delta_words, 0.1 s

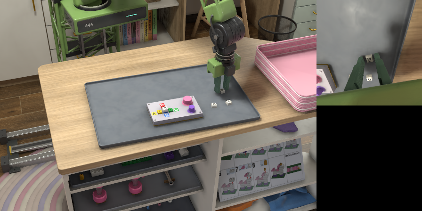R 226 993 1317, 0 100 0, 86 0 50, 28. Base. Camera 1004, 0 63 78, 100 0 0

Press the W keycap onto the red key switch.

R left 1 down 4 tipaway 0 close 3 B500500500
